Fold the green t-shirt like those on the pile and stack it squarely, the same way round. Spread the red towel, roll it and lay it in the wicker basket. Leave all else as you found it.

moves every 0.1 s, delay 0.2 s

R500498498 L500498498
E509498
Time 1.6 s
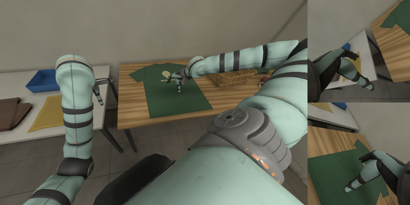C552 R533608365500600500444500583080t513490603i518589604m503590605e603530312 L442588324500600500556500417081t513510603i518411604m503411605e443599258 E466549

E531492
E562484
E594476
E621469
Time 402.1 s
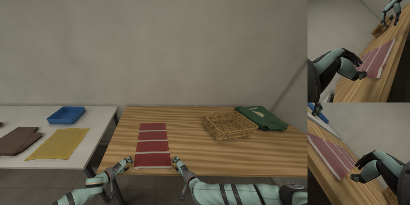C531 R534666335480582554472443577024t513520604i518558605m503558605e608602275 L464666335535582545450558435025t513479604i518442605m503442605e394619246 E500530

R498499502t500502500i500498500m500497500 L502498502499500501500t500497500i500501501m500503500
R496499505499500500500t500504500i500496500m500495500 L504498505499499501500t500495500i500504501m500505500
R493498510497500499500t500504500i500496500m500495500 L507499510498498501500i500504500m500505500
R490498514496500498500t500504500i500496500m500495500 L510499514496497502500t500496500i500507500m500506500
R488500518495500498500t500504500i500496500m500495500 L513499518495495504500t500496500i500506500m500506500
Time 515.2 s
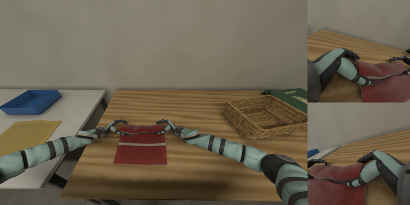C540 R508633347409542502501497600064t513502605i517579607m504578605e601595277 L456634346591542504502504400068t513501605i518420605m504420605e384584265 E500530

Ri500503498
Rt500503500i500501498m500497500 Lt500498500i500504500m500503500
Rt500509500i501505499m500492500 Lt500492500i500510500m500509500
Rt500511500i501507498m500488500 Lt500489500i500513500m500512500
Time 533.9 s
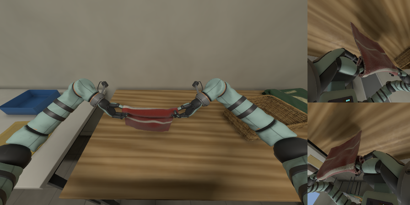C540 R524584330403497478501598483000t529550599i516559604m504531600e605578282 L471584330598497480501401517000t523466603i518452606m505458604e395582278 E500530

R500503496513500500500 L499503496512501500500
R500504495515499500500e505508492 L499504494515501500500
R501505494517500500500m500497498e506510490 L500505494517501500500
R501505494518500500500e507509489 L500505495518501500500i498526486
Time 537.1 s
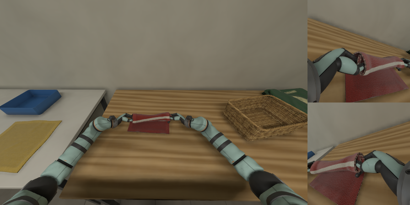C540 R523630358408539496501512599000t531554597i515558604m504529599e593609269 L471630358592538497501487401000t527464602i517452606m506460603e409611265 E500530

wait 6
Rt489513492i502484496m500501501 Lt493475486i499524488m498504497
Rt487497501i502490498m499512504 Lt490490496i500511495m498497500
Rt485479506i502497501m499525506 Lt487508501i501496499m499488502
Rt484470507i503500501m499527505 Lt486515502i501491499m499486502
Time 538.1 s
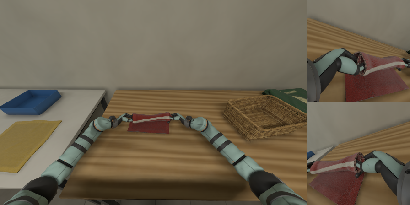C540 R523630358408539496501512599000t531554597i515558604m504529599e593609269 L471630358592538497502487401000t527464602i517452606m505460603e409611265 E500530

Rt481469505i503501501m500521502 Lt484516502i501491499m499483502
Rt482476501i502501501 Lt488513500m499487501
Rt487484499m500503500 Lt492508500i500496500m500495501
Rm500499500 Lt495505500m500500501
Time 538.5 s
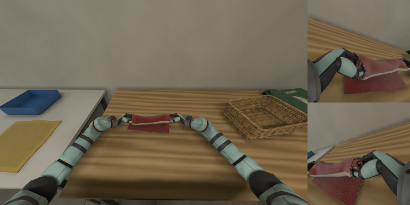C540 R523630358408539496501512599018t518526604i518557605m503556605e593609269 L471630358592539497502487401019t515476604i518444605m504446604e409611265 E500530

Rt497496499 Lt498503500m500503500
Rt504509500i500495499 Lt503493499i500502499m500501499
Rt507522497i499488496m500497499 Lt505484497i500507498m500502498
Rt508533491i499481493m500493497 Lt506477494i500512497m500504498
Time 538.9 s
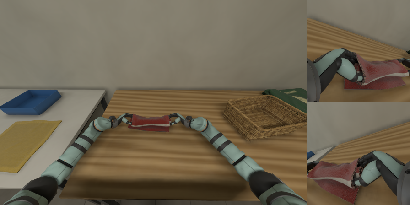C540 R523630358408539497501511599034t506512603i518558606m504558605e593609269 L471630358592539497502487401030t508483604i518440605m503441606e409611265 E500530

Rt506530489i499483493m500492497 Lt504478493i499513497m500506498
Rt503517494i499489496 Lt503486496i499509498m500504499
Rt502509498i499493498m500498500 Lt502494499i499506499m500502500
Rt501505499i499495499 Lt502497500i500504500
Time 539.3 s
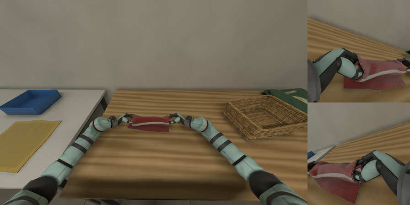C540 R523630358408539496501511599008t512531601i518549603m503554603e593609269 L471630358592539497502487401009t512467601i518446604m503445603e409611265 E500530

Rt501503500i500496500m500499501 Lt501500500i500504499m500501500
Rt501501501i500496500 Lt501501500i500503499m500501500
R500498499t501500500i500497499 Lt500501501i500502500m500501501
Rt501500500i500497499 Lt500501501i500501500
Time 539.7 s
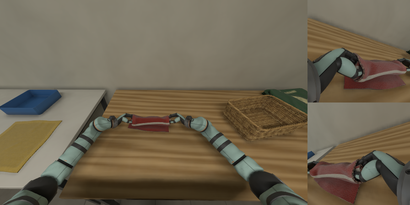C540 R523630358408539496501511599010t512529603i518550605m503554605e593609269 L471630358592539497502487401011t513469603i518446605m503445604e409611265 E500530

Lt500501501i500501500
Rt501501500i500498500
Rt501500500i500499500
R502498499 L499498499
R503498499 L497498499t501500500
R505498500500499500500 L494498500
R507498500t500500501 L493498500501499500500
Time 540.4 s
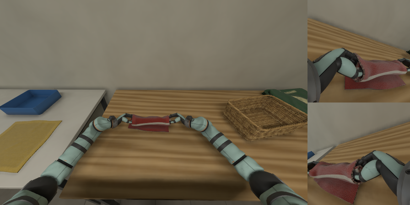C540 R524630358408539496501511599013t513526604i518550605m503554605e594609269 L470630358592539497502487401014t513472604i518446605m503445605e409611265 E500530

R508498500i500499500 L492498500t499500500
R508498500 L492498499
R508498500t500502499 L492498499
R508498499499500500500i500498500 L492497499
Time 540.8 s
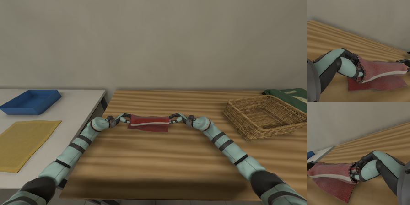C540 R527630359408539496500511599014t513525605i518550605m503553605e594608269 L467630358592538498503488401016t513474605i518446605m503445605e408611265 E500530

R508497499499500499500 L492497499500500501500
R507497499t499498500i500506500m500501500 L493497499
R507497499t499494501i500509500m500504501 L493496499
R507496499499500499500 L492496499499500501500
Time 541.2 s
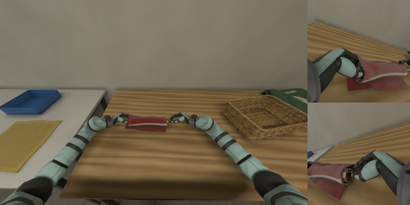C540 R530630359408539495500512599012t513526604i518549605m503553605e596607269 L464630358592539498503488401016t513474605i518446605m503445605e406610264 E500530

R507496499 L492496499
R507496499t500499500 L493496499
R506496498 L495497499
R504497499 L496497499
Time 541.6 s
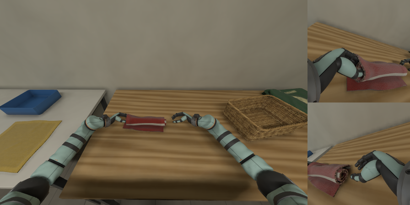C540 R534629359409540495500513599023t512521605i518557605m503557606e598606268 L460629358592540497503487401016t513474605i518446605m503445605e404609264 E500530

R502498499
hold
R500498499
hold
Lt500499500i501500500
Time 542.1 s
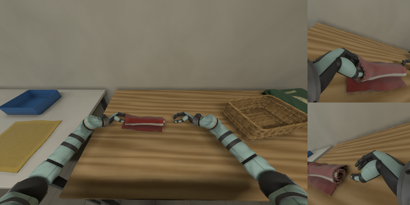C540 R535628359409540495500513599023t512521605i518557605m503557606e599606268 L459628358592540497503487401016t513474605i518446605m503445605e403608264 E500530

Lt500502500i500498500m500498500
Lt500508500i500493500m500493500
Lt500511500i500491500m500491500
Lt500510500i500492500m500492500
Lt500508500m500496500
Lt500506499
hold
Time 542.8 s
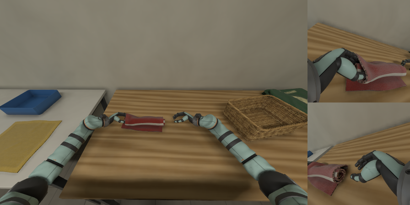C540 R535628359409540495500513599023t512521605i518557605m503557606e599606268 L459628358592540497503487401034t513483605i518437605m503437605e403608264 E500530

hold
hold
hold
Lt500500501
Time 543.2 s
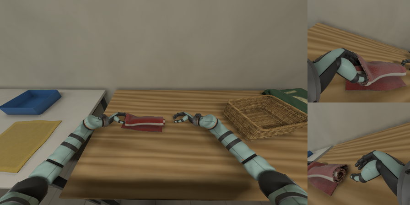C540 R535628359409540495500513599023t512521605i518557605m503557606e599606268 L459628358592540497503487401040t513488604i518435605m503436605e403608264 E500530

hold
Lt500499501
hold
Lt501499500
Lt500499500
Lt500499500
R501496499499500499500 L498498499499500501500
R501494499 L496498499
R502492499499500498500 L495498499
R502491499499500498500 L493498499500501500500
